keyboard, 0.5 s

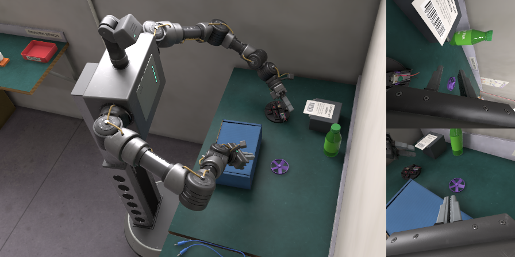R 54 1492 1018, 66 66 36, 47 2 -88, 3. L 263 1543 1306, 44 50 -75, -6 -82 -57, 35. Base. Camera 1664, -10 78 62, 99 13 0

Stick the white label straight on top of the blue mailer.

R> a14 f2 w11 i2 q15 l5 z4 L> d24 f8 w29 k12 q16 j6
